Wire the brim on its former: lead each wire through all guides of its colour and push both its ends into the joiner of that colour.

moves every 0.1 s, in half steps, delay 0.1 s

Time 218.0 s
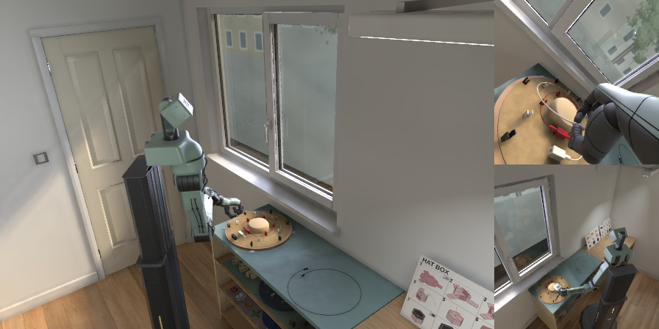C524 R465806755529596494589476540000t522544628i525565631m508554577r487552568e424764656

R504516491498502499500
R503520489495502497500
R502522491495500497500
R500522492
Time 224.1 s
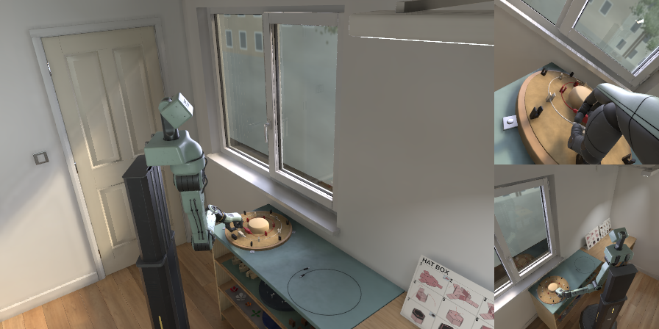C524 R462829754515598515588479544000t523544628i525565631m508554576r487552568e426768643

R495508514515490521500
R499510511510492514500
R501512506501496504500
R503512503498498499500
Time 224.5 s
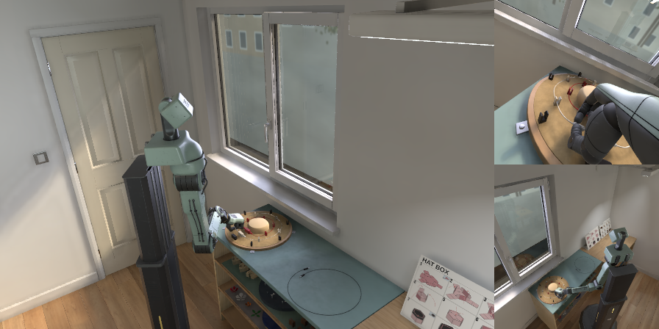C524 R460830758499597526587488548000t523544628i525565631m508554576r487552568e427769640

R502508501497500497500
R502504500497500497500
R500502500
hold
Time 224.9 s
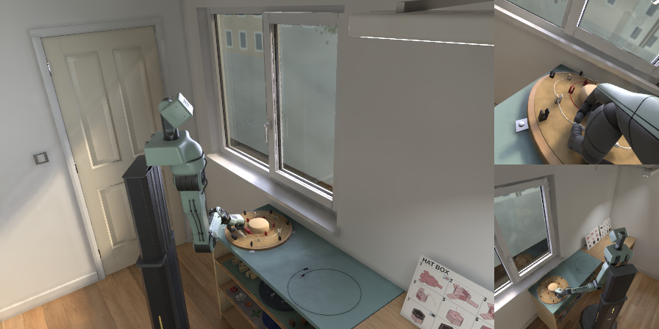C524 R461832758501597524586487549000t523544628i525565631m508554576r487552568e427768641

hold
hold
hold
R502502500503500503500
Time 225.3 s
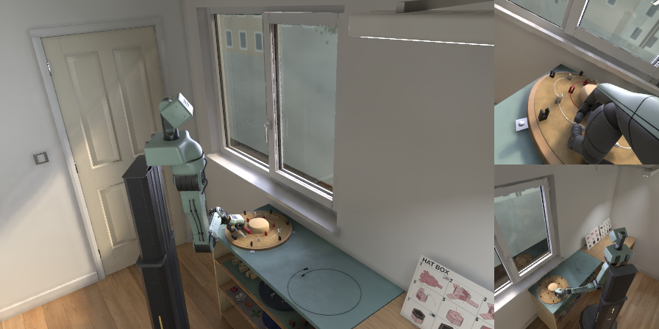C524 R461832758501597523586487549000t523544628i525565631m508554576r487552568e427768641

R503504497508498506500
R505502495
R504502493
R504500493
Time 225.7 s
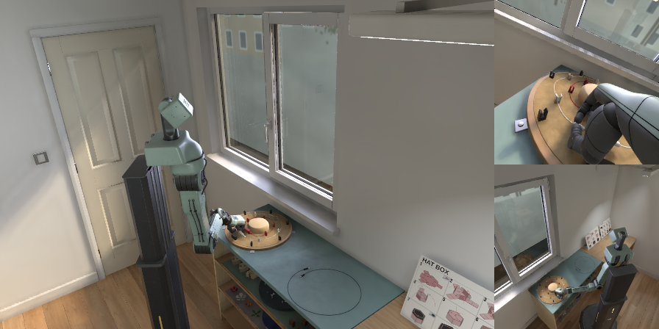C524 R461833757498596527586488549000t523544629i525565631m508554576r487552568e428769639

R503500495
hold
R501500496
hold
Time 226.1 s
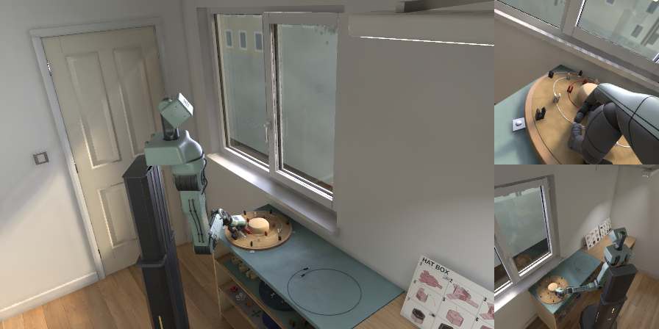C524 R462833757498596527586488549000t523544628i525565631m508554576r487552568e428769638

hold
R503500495t503520488i504483489
R506500490t504526483i505477483
R507502488
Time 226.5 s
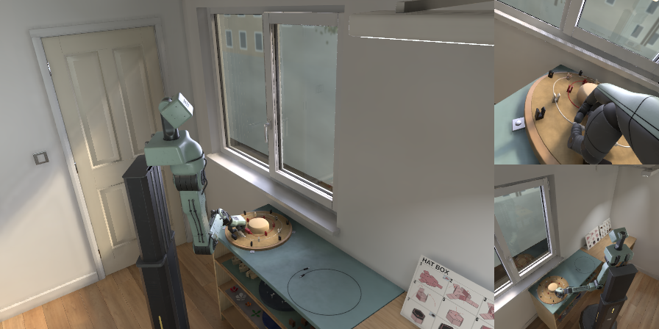C524 R462833756498596527586488550000t523544628i525565631m508554576r487552568e428769638

R509502485t504526482i506476482
R509502485
R510502483
R511502479
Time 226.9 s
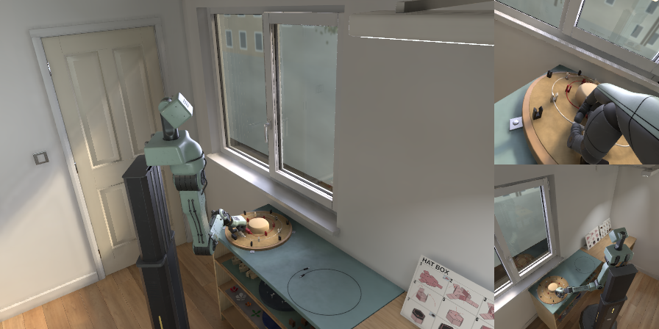C524 R463832755498596527586488550000t524544629i525565631m508554576r487552568e428769637

R513502478
R511502479
R510502481
hold
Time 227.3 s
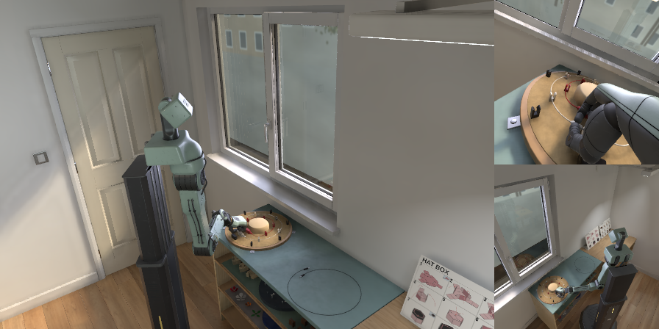C524 R463832754498596527586488550000t527544629i525564631m508554576r487552568e428769635

hold
R510504483
R511504485
hold
R511502485
R511500485
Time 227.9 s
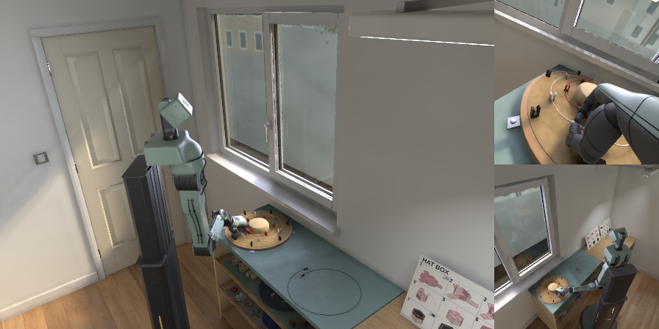C524 R464832754498596527586488550000t527544629i525564631m508554576r487552568e428769636

R508500484
hold
R506500482
R506502482
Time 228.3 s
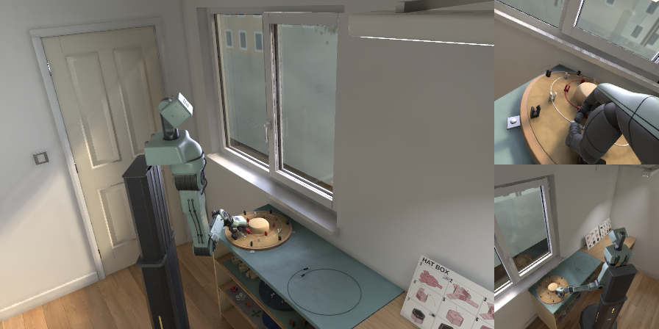C524 R463832754498596527586488550000t527544629i525564631m508554576r487552568e428769635

R508504482t500526482i506476481
hold
R508506484
R508504484
hold
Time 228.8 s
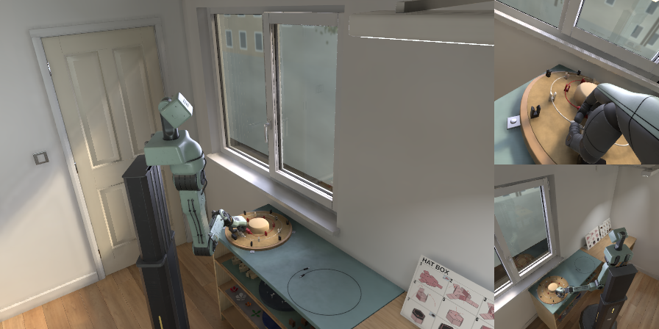C524 R463832754498596527586488550000t527544629i525564631m508554576r487552568e428769635

R508502484
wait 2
R505502488
R502502493
R500502498
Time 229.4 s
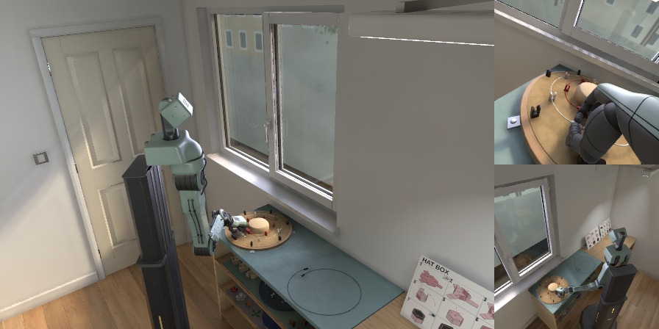C524 R463832754498596527586488550000t527544629i525564631m508554576r487552568e428769636

R498502500
R498502500
hold
hold
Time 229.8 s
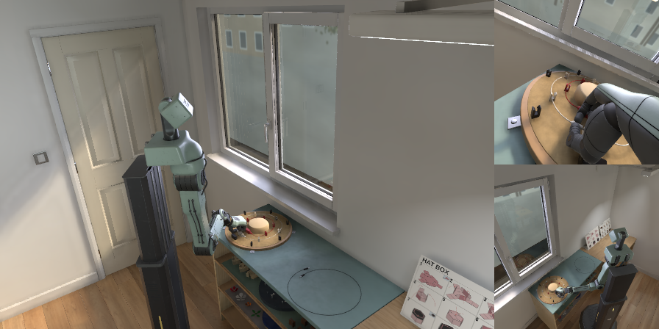C524 R463833754498596526586488549000t526544629i525565631m508554576r487552568e428769636

Rt500514492i503486491
Rt501500500i500499500
Rt500499500i500501500
hold
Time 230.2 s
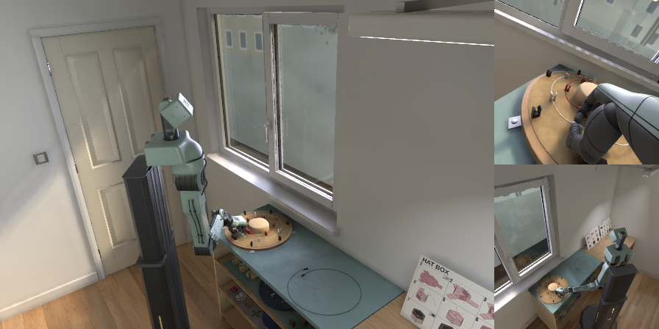C524 R463833755498596527586488549000t526543630i525565632m508554576r487552568e428769636

Rt500499500i500501500
Ri500501500
Rt499495500i499505500m500500501r500500501
Rt498494499i499508499m500499506r500498505
Rt497496499m500499507r500497508
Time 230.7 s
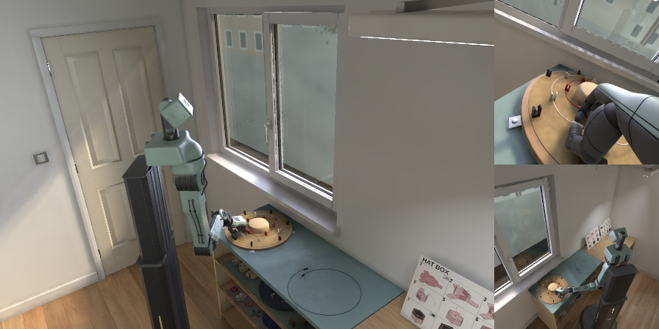C524 R463833754498596527586488549003t526540629i524569631m508554576r487552568e428769636

Rt498501500i500502500m500500507r500497508
Rt498503500i500499500m500500507r500499506
Rm500500506r500500504
hold
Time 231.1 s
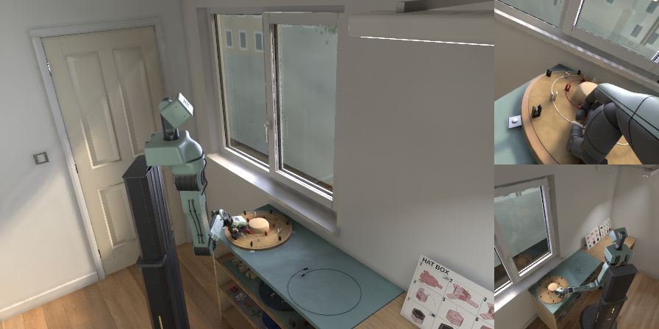C524 R463833755498596527586488549004t523539629i524573631m508552586r487548578e428769636

hold
R497500505t500499500m500500501
R494500508t500502499i500497499m499500500r500500499
R492500510497498497500t500501500i500499500m500500501r500500501
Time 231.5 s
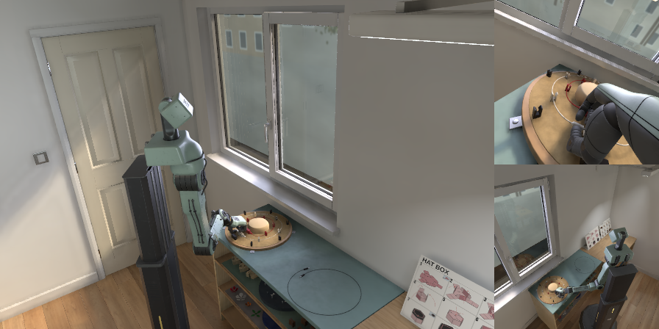C524 R463833755498596527586488549004t522540629i524573631m508552589r487549579e428769637

R491500513494494493500t500501499i500498499r500500501
R491500513493490489500t500500501i500501500
R492502510490484484500
R493504506487482481500
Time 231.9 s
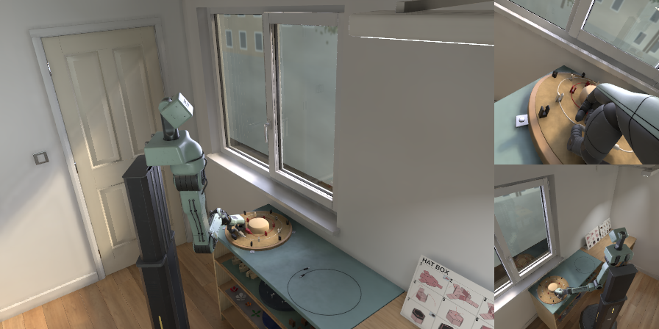C524 R461833757502597523583486553002t522541628i524571630m508552590r487549580e427769640

R495502505487482481500
R493502506487482481500
R493502506489482480500
R495502505490486484500
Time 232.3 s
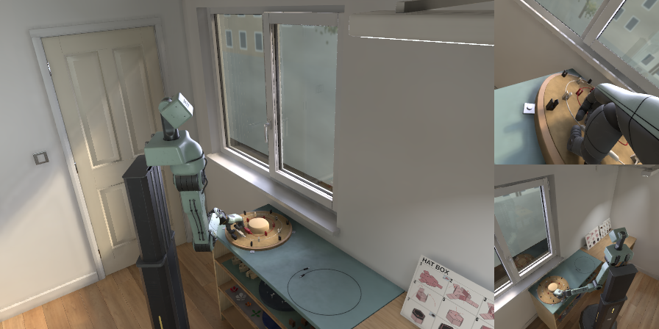C524 R460834759516598513571479568002t522541629i524572630m508552590r487549580e427768642

R497502503493490489500
R498500500497494495500
hold
Ri500499500
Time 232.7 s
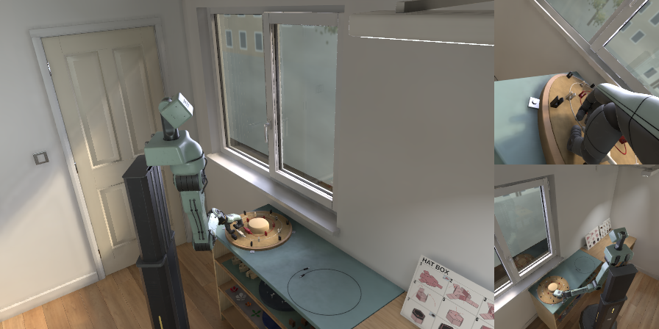C524 R460834759522597510564478573002t522541629i524572630m508552590r487549580e426768644

R500500500
Rt500502499
Rt500505499i501496500
Rt500505500i501495500
hold
Rt500503500i500495500
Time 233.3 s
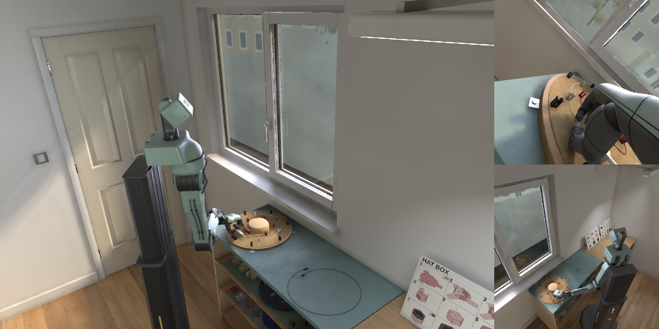C524 R460834759522597510565478573000t522545629i525569631m508552590r487549580e426768644

Rt500503500i500495500
Rt500504500i501495500
Rt500505500i501494499
Rt500505499i500499499
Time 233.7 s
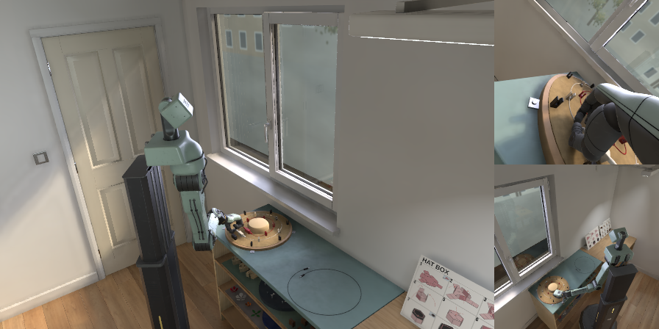C524 R460834759522597510565478573000t522547630i525565632m508552590r487549580e426768644

Rt501505496i501494496m500500499r500500499
Rt502515490i503484489m500500497r500500497
Rt504523484i505476483m500499496r500500496
Rt504525482i505476482m500500496r500500496
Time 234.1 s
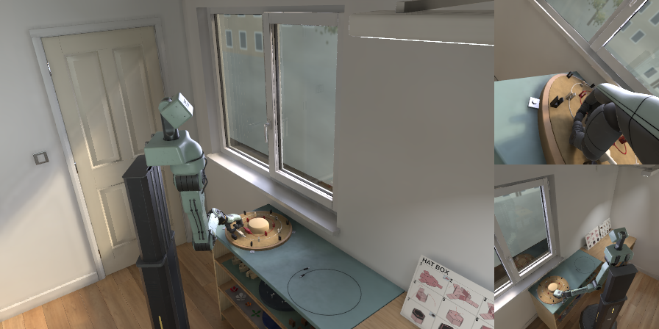C524 R460834759522597510565478573000t522550628i526562630m508553588r487549578e426768644

Ri505477483m500500496r500500497
Rt505524483m500500496r500500497
Rm500500496r500500497
Rm500500496r500501497
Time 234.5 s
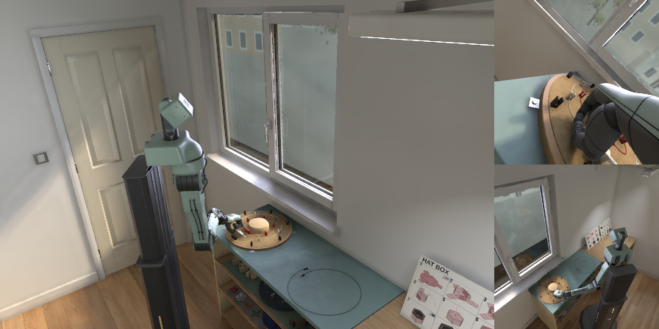C524 R460834759522597510565478573000t522550628i526562629m508552582r487549573e426768644

Rm500500496r500501497
R503500497m500500496r500501497
R507500494m500501497r500501497
R508500490
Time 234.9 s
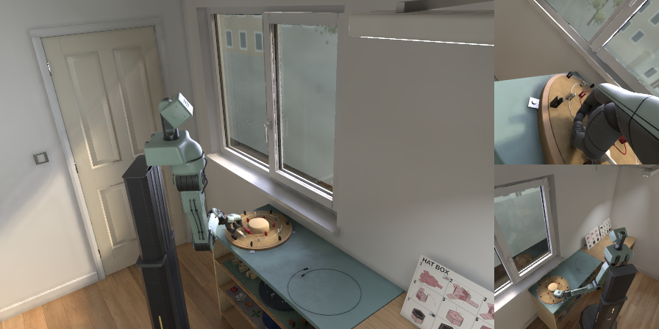C524 R460834759522597510565478573000t522550628i526562629m508553577r487550569e426768644

R509500485m500501499r500501498
R510502483
R512504481
R516502480
